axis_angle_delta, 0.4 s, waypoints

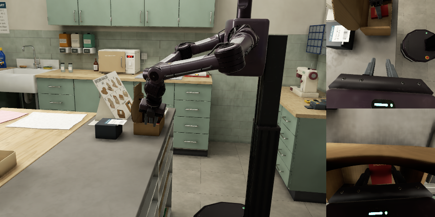R 516 24 21, 0 0 -100, 13 -99 0, 61. L 472 295 119, 18 -47 -87, -98 0 -20, 30. Base. Camera 254 1525 517, 13 -96 -26, -99 -13 2

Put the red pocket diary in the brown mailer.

right position: 0.0 0.0 0.0; rotation: -0.81 0.10 0.57 0.1; gripper: 7.7
left position: 0.0 0.1 0.0; gripper: 2.9
base: 0.0 0.0 0.0
